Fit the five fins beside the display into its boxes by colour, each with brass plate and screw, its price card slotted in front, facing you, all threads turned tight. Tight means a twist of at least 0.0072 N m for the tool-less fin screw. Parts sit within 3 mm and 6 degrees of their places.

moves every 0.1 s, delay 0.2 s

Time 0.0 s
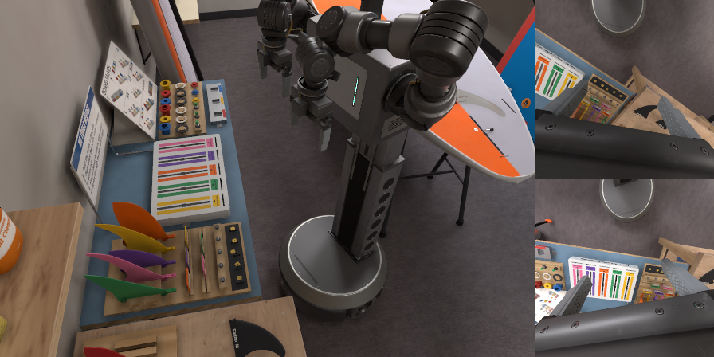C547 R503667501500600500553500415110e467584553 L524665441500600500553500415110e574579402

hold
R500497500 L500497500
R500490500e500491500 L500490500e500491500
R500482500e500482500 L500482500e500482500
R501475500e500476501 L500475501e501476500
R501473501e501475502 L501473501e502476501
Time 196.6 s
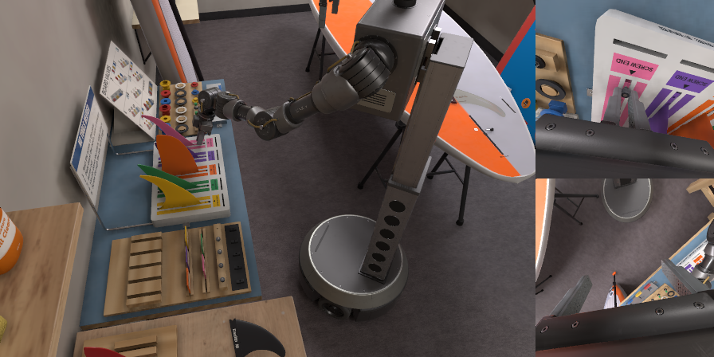C547 R550651577500600500454500411110e578568635 L425765551466594493519500402018e502705504

hold
hold
hold
hold
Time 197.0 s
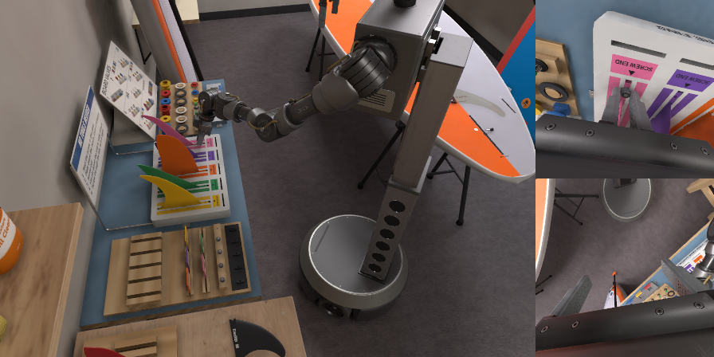C547 R550651577500600500454500411110e578568635 L425765552466594494516500401016e502705503

hold
hold
L499501498500500501500
L500501496
L509501497500500501500
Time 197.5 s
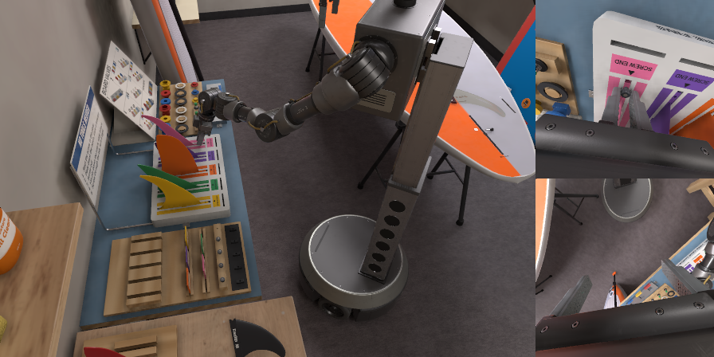C547 R550651577500600500454500411110e578568635 L425765551466594494517500401016e502706503

L519501502
L516501505
L505500506499500500500
L485499503
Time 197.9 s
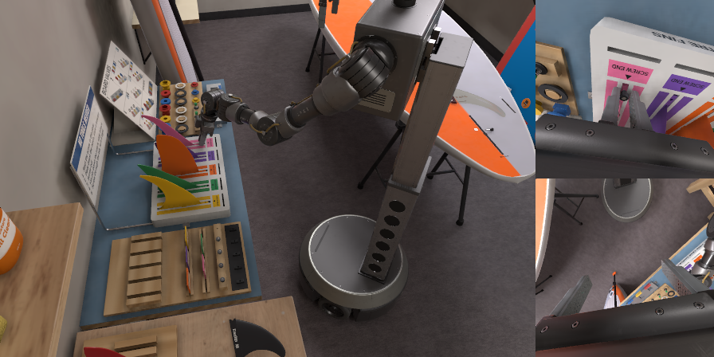C547 R550651577500600500454500411110e578568635 L428766551465594495516501401016e505709501

L472500498
L476500493
L493500493
L515500496
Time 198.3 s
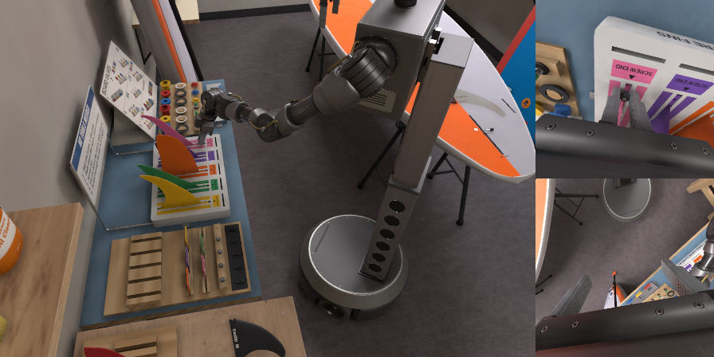C547 R550651577500600500454500411110e578568635 L425766552465593494517500401016e502705504

L529499502
L525500506
L508500507
L485500503
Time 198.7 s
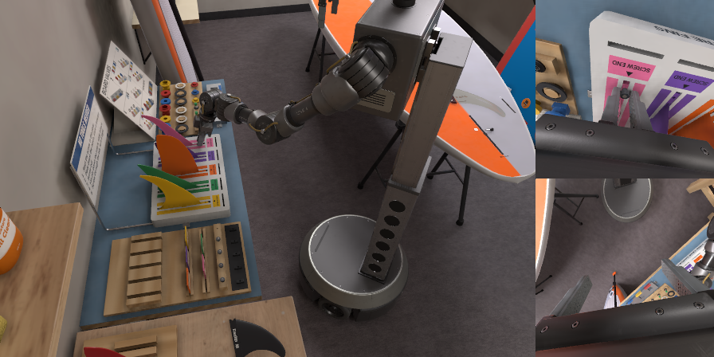C547 R550651577500600500454500411110e578568635 L427766551465593494516500401016e504708501

L471500498
L476500493
L493500493
L516500496
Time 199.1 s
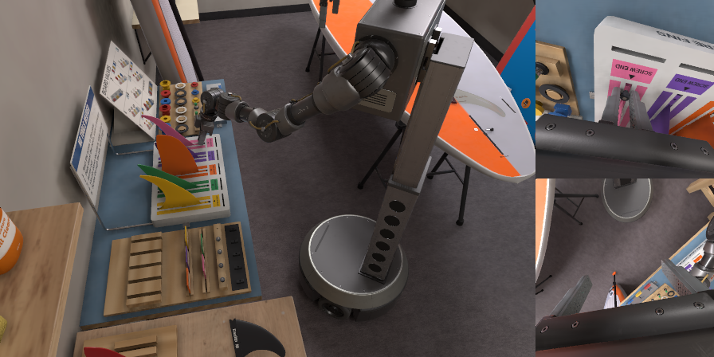C547 R550651577500600500454500411110e578568635 L425766552465593494517500401016e502705504

L530499502
L524500506
L507500506
L485500503
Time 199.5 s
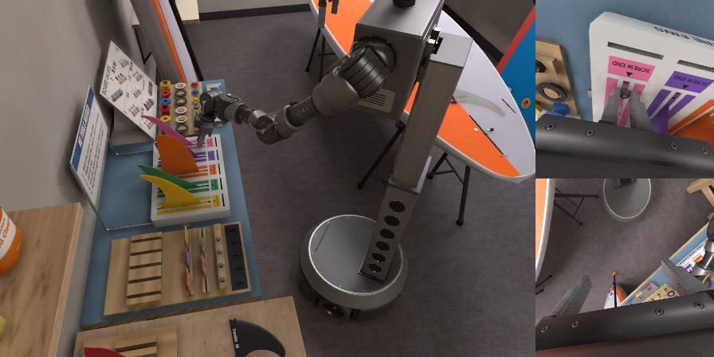C547 R550651577500600500454500411110e578568635 L428766551465593494516500401016e504708502

L471501498
L477500493
L494499493
L516500497
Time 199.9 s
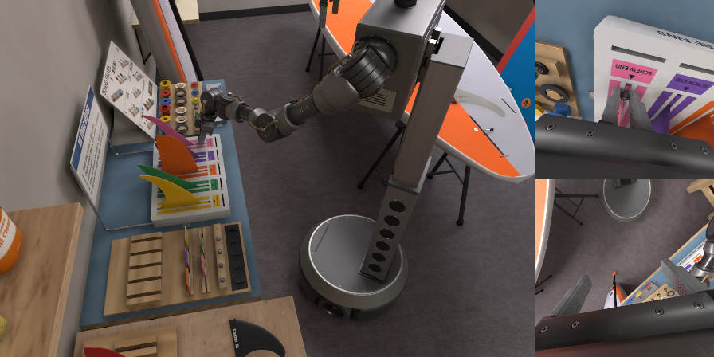C547 R550651577500600500454500411110e578568635 L424766552465593494517500401016e502705504

L529499503
L524500506
L508500506
L485500503
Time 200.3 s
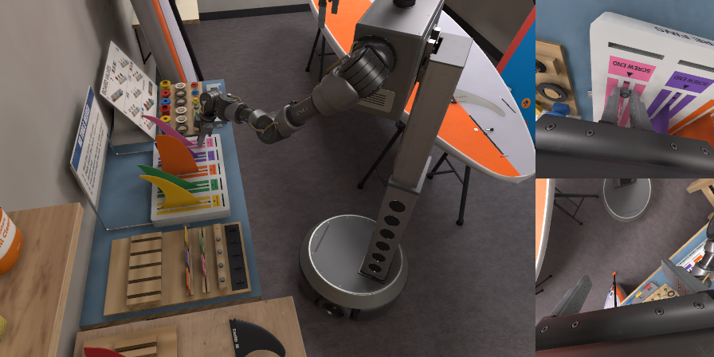C547 R550651577500600500454500411110e578568635 L428766551465593494516500401016e504708502

L471500497e480479510
L476500494
L493499493
L516500497
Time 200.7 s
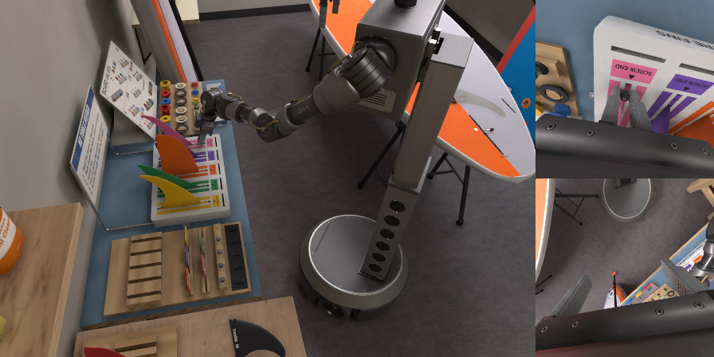C547 R550651577500600500454500411110e578568635 L425766552465593494517499401016e502705504

L530499502
L525500506
L508500506
L485500503
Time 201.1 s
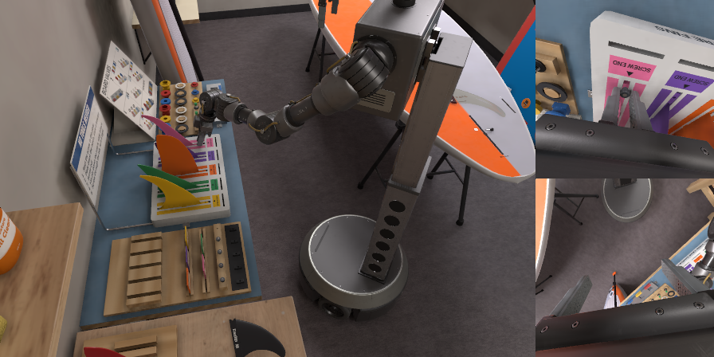C547 R550651577500600500454500411110e578568635 L428766551465593494516500401016e504708501

L471501498
L476500494
L494500493
L516500496
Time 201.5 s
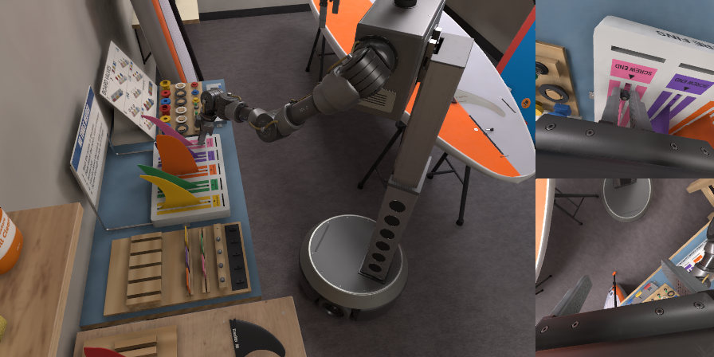C547 R550651577500600500454500411110e578568635 L425766552465593494517500401016e501705504

L529499502
L524499506
L508500506
L485500503
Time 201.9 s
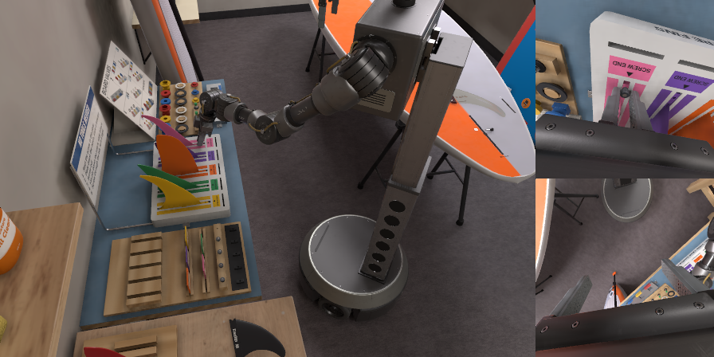C547 R550651577500600500454500411110e578568635 L427766551465593494516500401016e504708501

L471501498
L477500494
L494500493
L516500496
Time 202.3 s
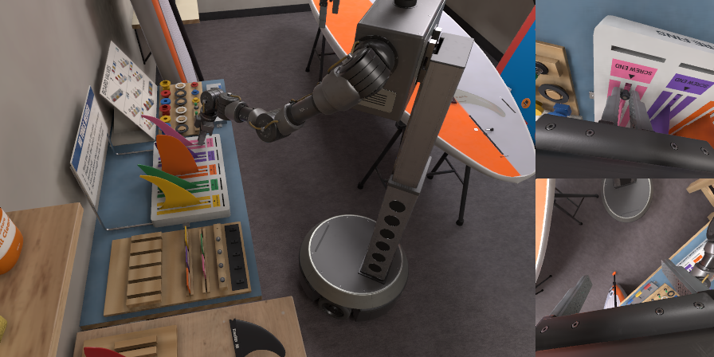C547 R550651577500600500454500411110e578568635 L425766552465593494517500401016e501705504

L529499502
L524500506
L508500506
L485500503
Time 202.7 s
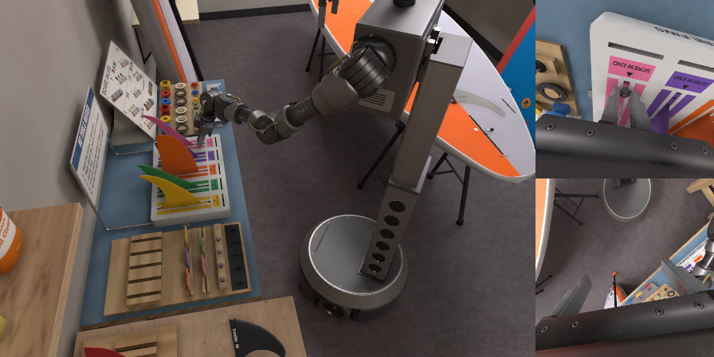C547 R550651577500600500454500411110e578568635 L428766551465593494516500401016e504708501

L471500498
L476500494
L493500493
L514500496
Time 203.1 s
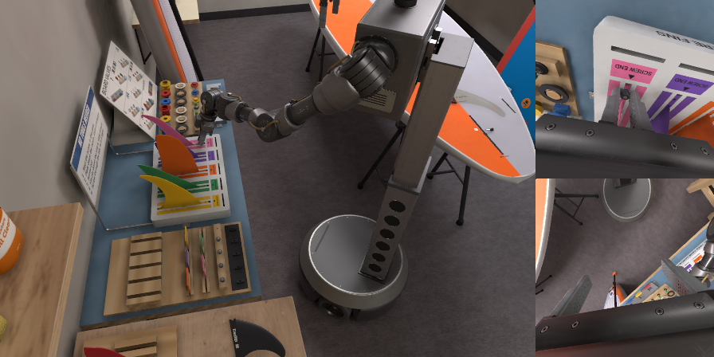C547 R550651577500600500454500411110e578568635 L423766551465593494517500401016e500703505

L526499502
L522500505
L508500506
L490500503
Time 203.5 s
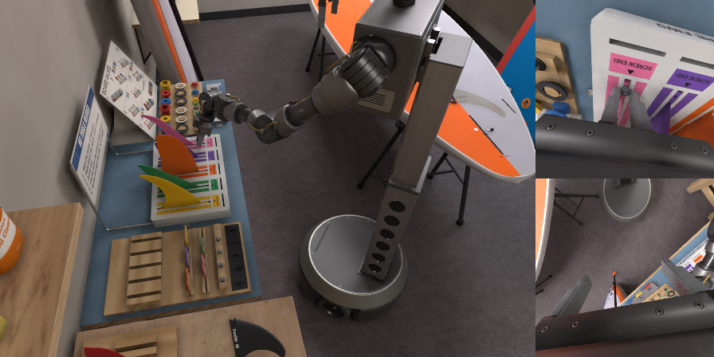C547 R550651577500600500454500411110e578568635 L427766551465593494516500401016e503707502

L479501499
L482500495
L494500494
L511499497
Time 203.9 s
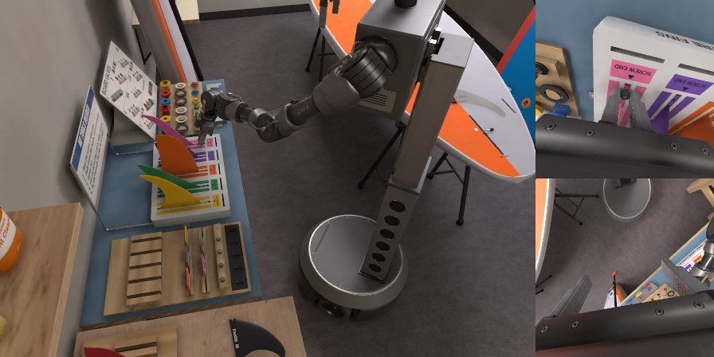C547 R550651577500600500454500411110e578568635 L425766552465593494517500401016e502705504

L522499501
L520500504
L507501505
L490501503
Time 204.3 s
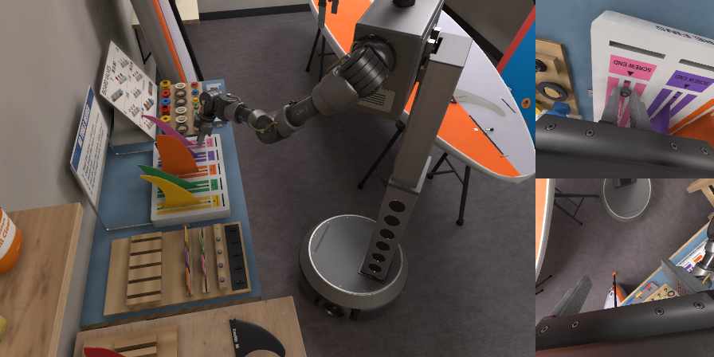C547 R550651578500600500454500411110e578568635 L427766551465593494516500401016e504708502

L478500499
L482500495
L494500494
L511500497
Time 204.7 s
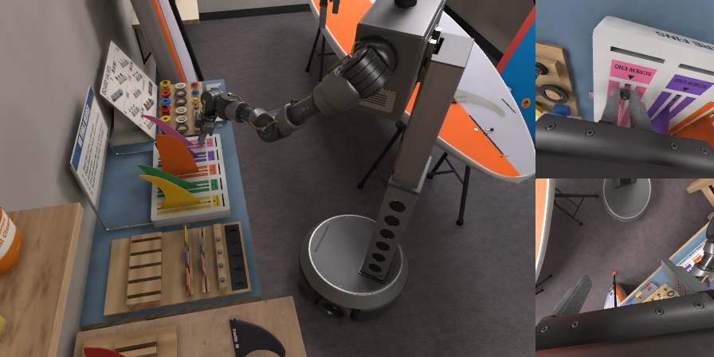C547 R550651577500600500454500411110e578568635 L425766552465593494517500401016e502705504

L521499501
L519500504
L507500505
L494500503
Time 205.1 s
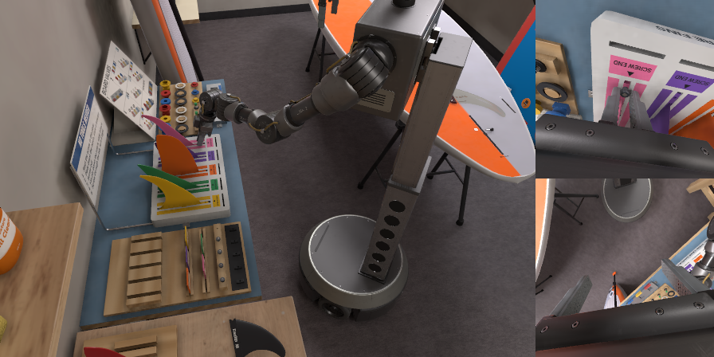C547 R550651577500600500454500411110e578568635 L428766552465593494516500401016e504708502

L487500500
L488500500
hold
hold
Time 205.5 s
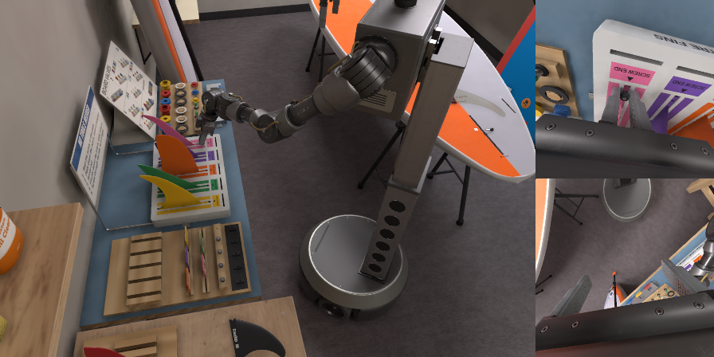C547 R550651577500600500454500411110e578568635 L427766552465594494517500401016e503706503

hold
hold
L500499500
L501499499500500500494
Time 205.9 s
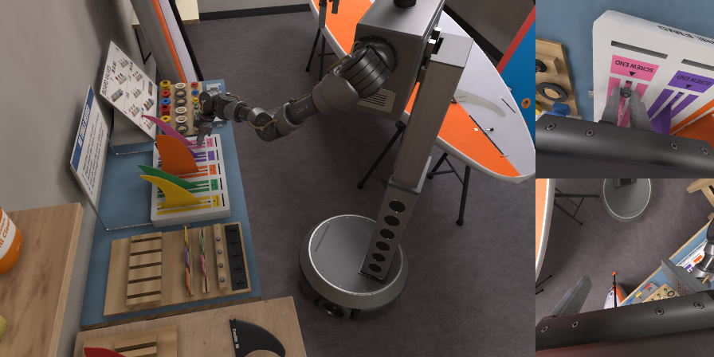C547 R550651577500600500454500411110e578568635 L425766552465594494517500401016e502705504

hold
hold
hold
L500500500500501500500
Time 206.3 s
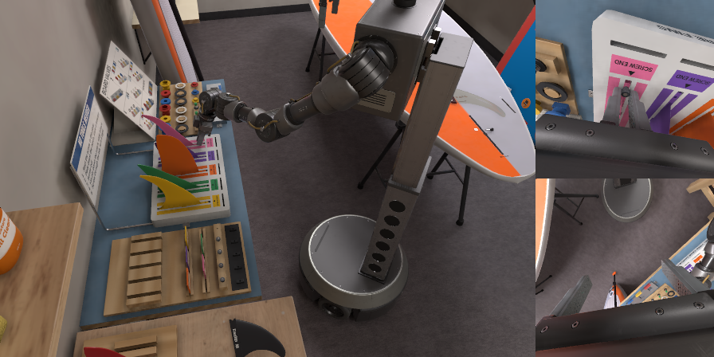C547 R550651577500600500454500411110e578568635 L425766551465594494517500401013e502706503

L500500501500508500496
L500500501501516500500
L500500501501520500500
L500500501500519500500e500505488
L500500501499512500500
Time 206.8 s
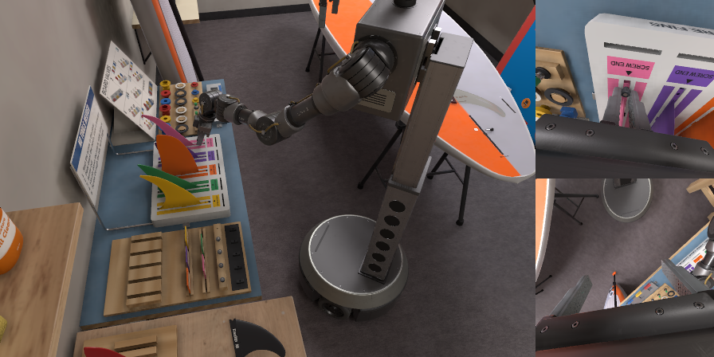C547 R550651577500600500454500411110e578568635 L425766552465594499502500400013e503707501

L500500500500505500500
hold
hold
hold
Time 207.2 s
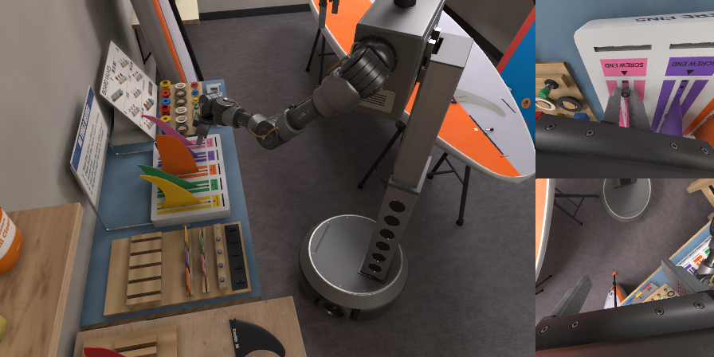C547 R550651577500600500454500411110e578568635 L425766552465594504488500401013e503708498

L500500500500500500513
hold
hold
hold
hold
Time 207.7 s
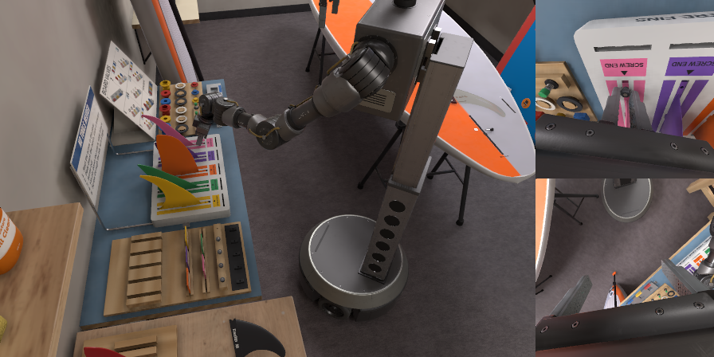C547 R550651577500600500454500411110e578568635 L425766552465594504488500401023e503709498

hold
L503493500500494500500
L505486499500487500500
L508484494500483500500
L509486486500481500500
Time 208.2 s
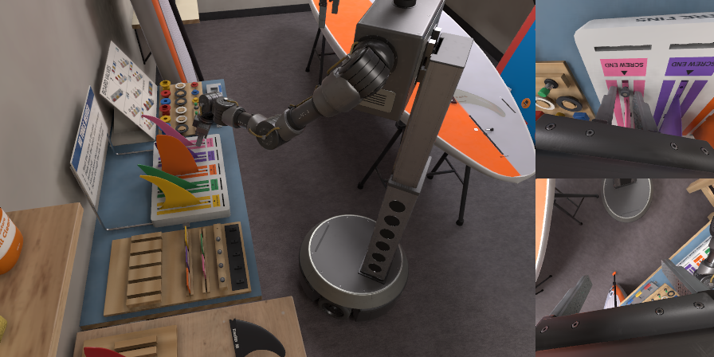C547 R550651577500600500454500411110e578568635 L426765552465594503491500400026e503709498

L510492473499480500500
L510498463499480500500
L511501454500481500500
L513502448500481500500
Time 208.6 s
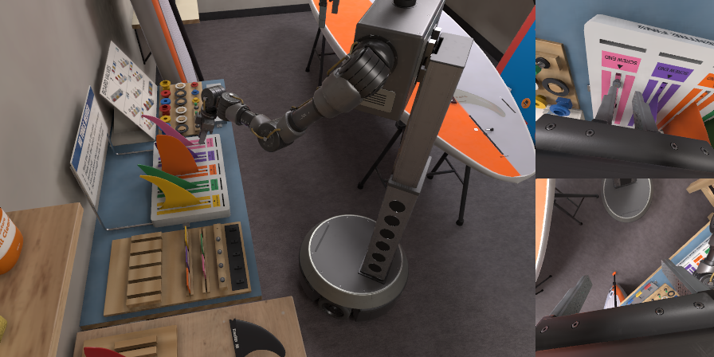C547 R550651577500600500454500411110e578568635 L429759546465594494517500401026e505711495

L514502444500485500500
L514501442500491500500
L515501441499496499500
L515501441
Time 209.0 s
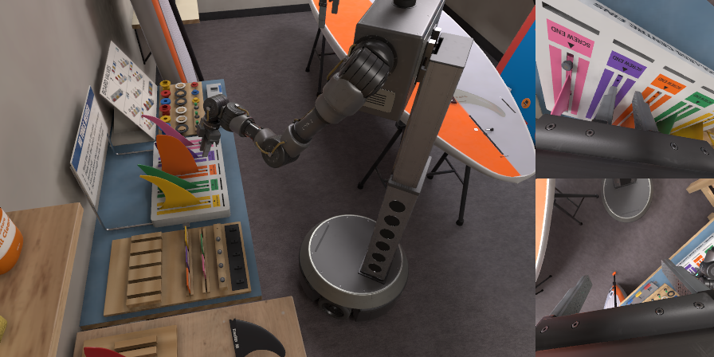C547 R550651577500600500454500411110e578568635 L434760526467594486540501409026e509717481

L515502442
L514502442
L514502442
L514501442
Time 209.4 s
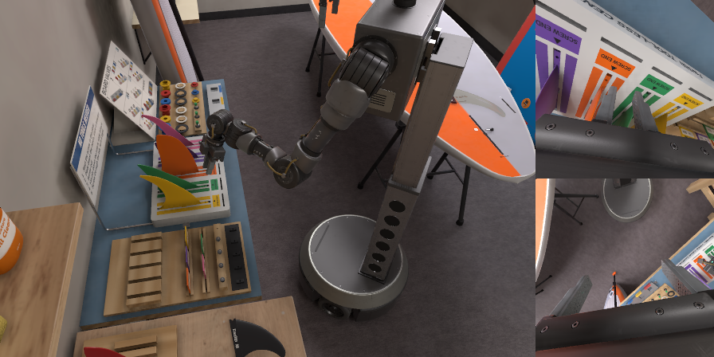C547 R550651577500600500454500411110e578568635 L441760500469594485544500410026e521724462

L515501442
L515502442
L515502442
L514502443
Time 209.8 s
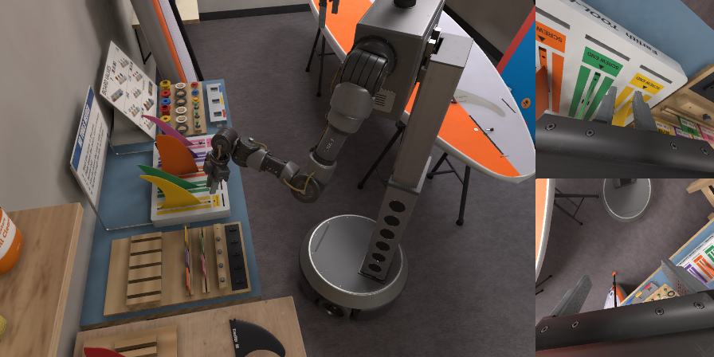C547 R550651577500600500454500411110e578568635 L445761479469594485543500410026e531727455

L514501443
L514501444
L514501447
L512502453
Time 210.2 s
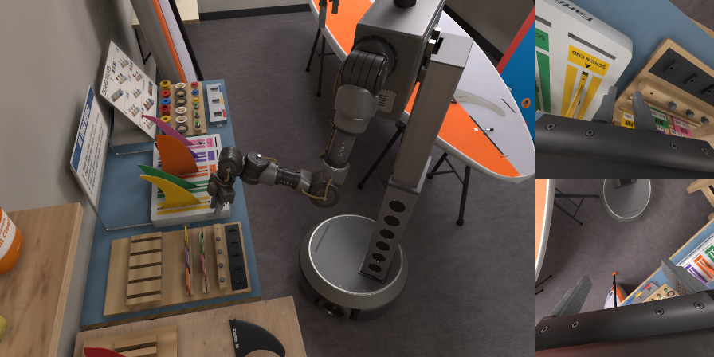C547 R550651577500600500454500411110e578568635 L451762455469594485543500410026e543730454

L509502465
L505501478
L502501490
L500500497
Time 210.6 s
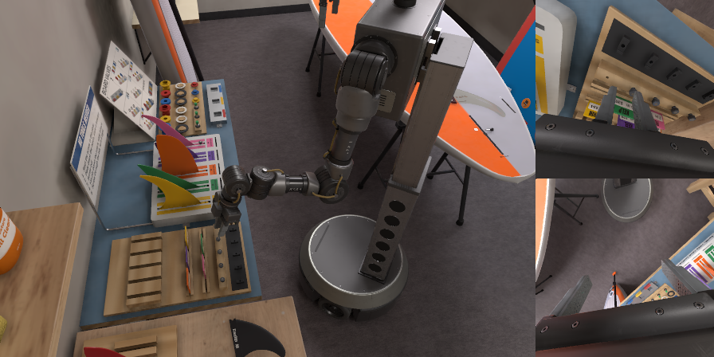C547 R550651577500600500454500411110e578568635 L456762436469594485543500410026e547731460

hold
hold
hold
L497505499
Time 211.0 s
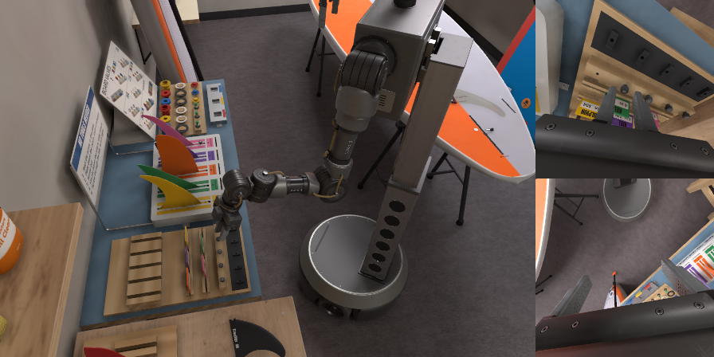C547 R550651577500600500454500411110e578568635 L457762433469594484544500410026e547731460

L494509498
L493510497
L494509498500499501500
L496505499
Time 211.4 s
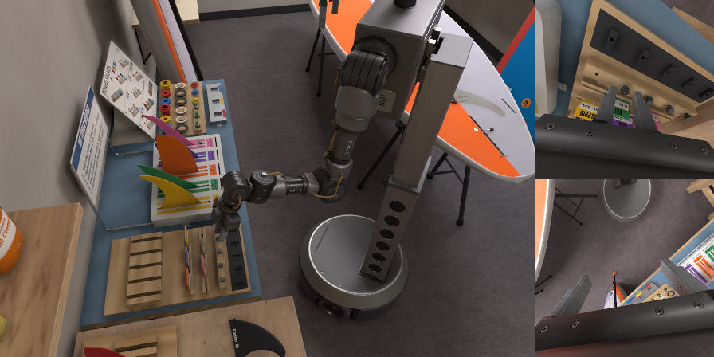C547 R550651577500600500454500411110e578568635 L455765433469594484544499410026e545731460

L499502500
hold
hold
hold
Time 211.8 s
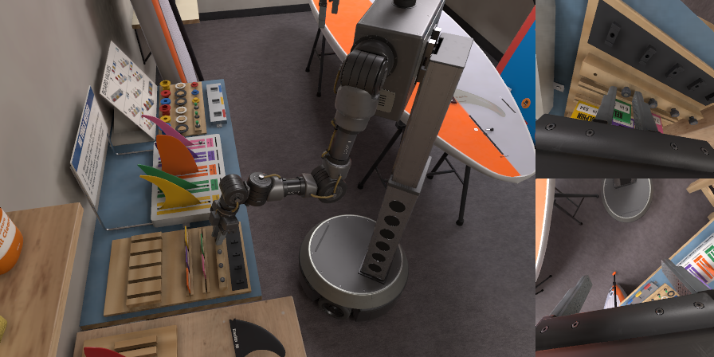C547 R550651577500600500454500411110e578568635 L454767432468593484544500410026e545731460

L500500500500500500474
hold
hold
hold
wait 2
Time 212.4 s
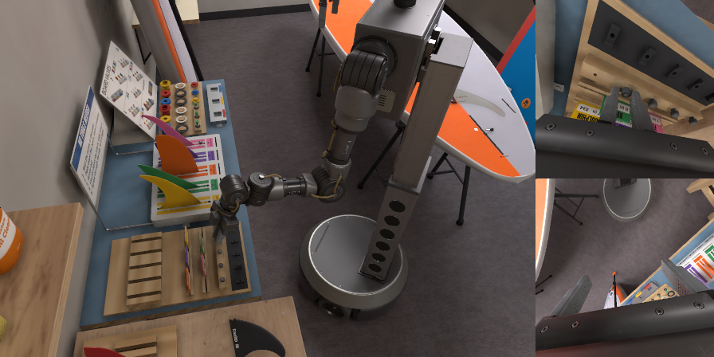C547 R550651577500600500454500411110e578568635 L454767432468593484544500410013e545731460

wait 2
L500488500
L499477502
L497472510
L494476521
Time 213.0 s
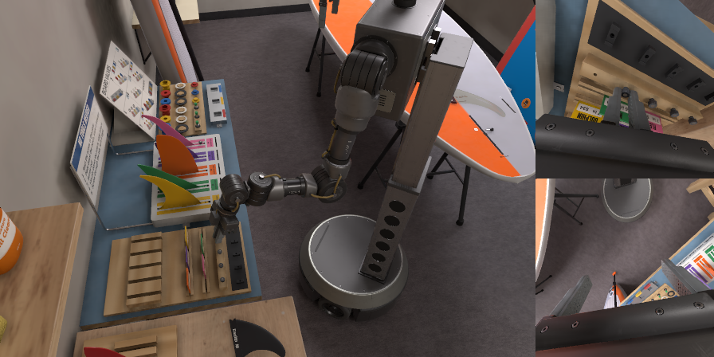C547 R550651577500600500454500411110e578568635 L454764432468593484544500410013e545731459

L491485537
L488495551501501499500
L486500559
L485501560
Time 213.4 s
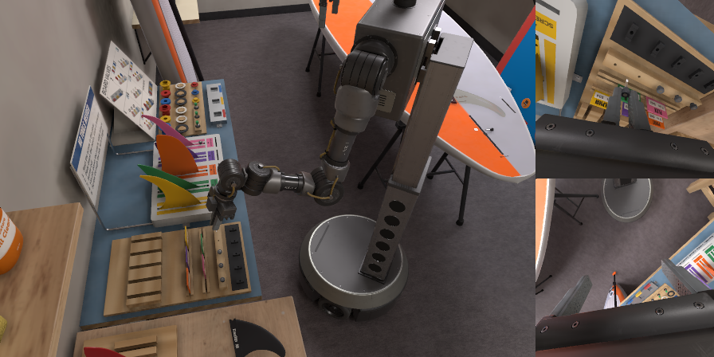C547 R550651577500600500454500411110e578568635 L452756440468593484545500410013e543730456

L485501560
L485501559
L485500560
L485501560
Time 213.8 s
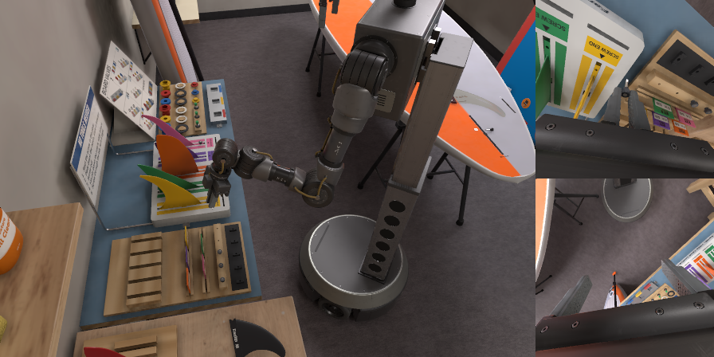C547 R550651577500600500454500411110e578568635 L446756464469594484544499410013e536728453

L485500560
L486500560
L486500560
L486501560
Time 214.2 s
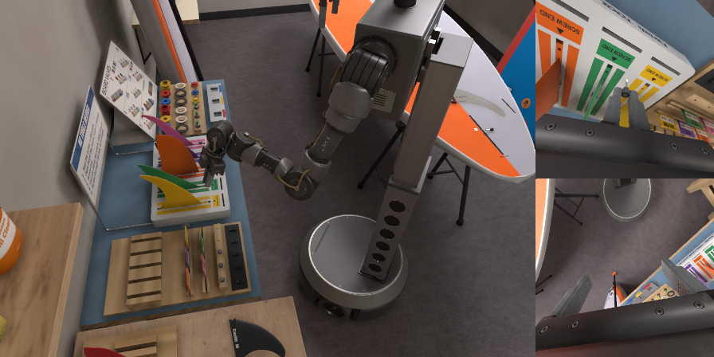C547 R550651577500600500454500411110e578568635 L441756488469594484544499410013e523724459

L486501558
L486501557
L487502550
L488504541
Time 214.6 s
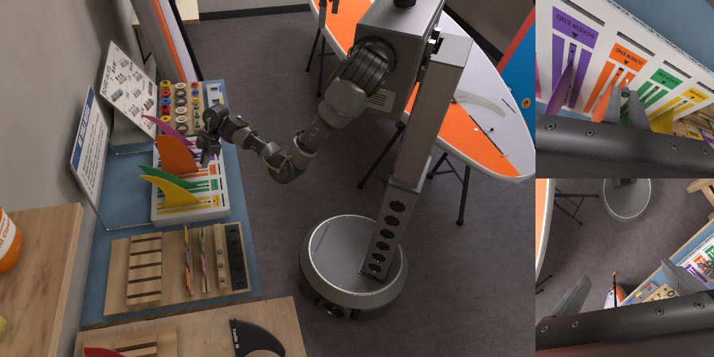C547 R550651577500600500454500411110e578568635 L434757514469594484544499410013e509718476

L491506529
L494505520
L497503509
hold
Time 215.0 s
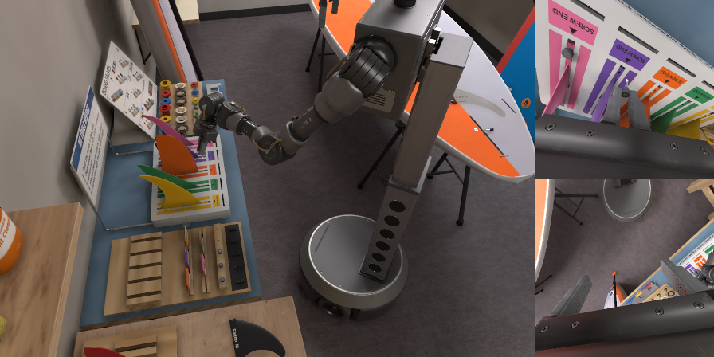C547 R550651577500600500454500411110e578568635 L430758529469594484544500410013e505714486

hold
hold
hold
L500501500
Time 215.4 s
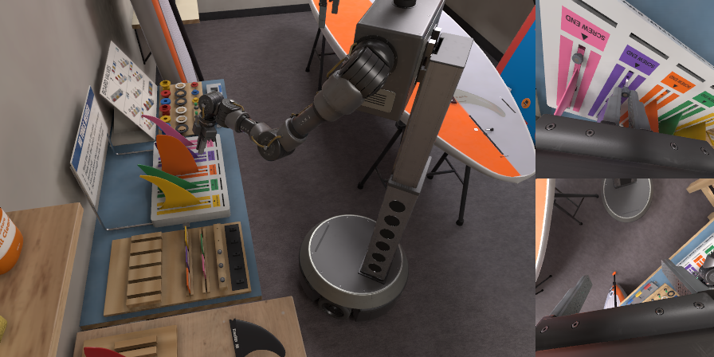C547 R550651577500600500454500411110e578568635 L429759531469594485544500410013e505713488

L501503500500500499500
L502504500
L502505500
L501506500
L499506500
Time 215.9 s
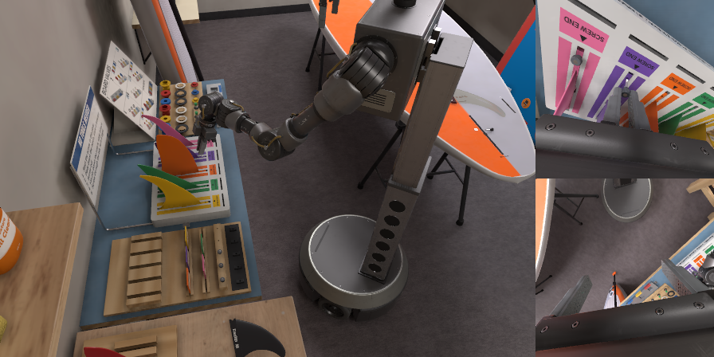C547 R550651577500600500454500411110e578568635 L430760531469594485544500410013e505713488

L498505499500500499500
L497505499
L497505499
L499505500
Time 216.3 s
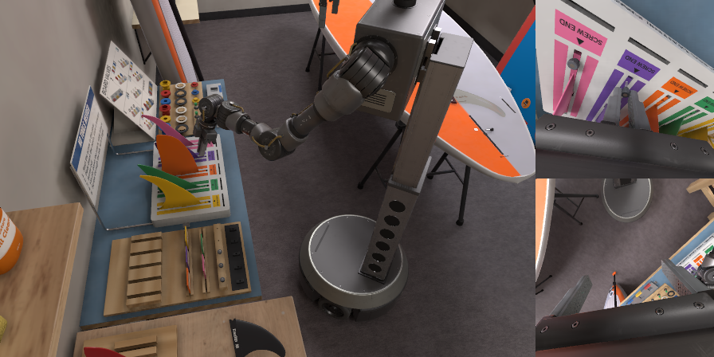C547 R550651577500600500454500411110e578568635 L430762531470594485544499410013e505713489

L500504500
L500503500
L500503500
hold
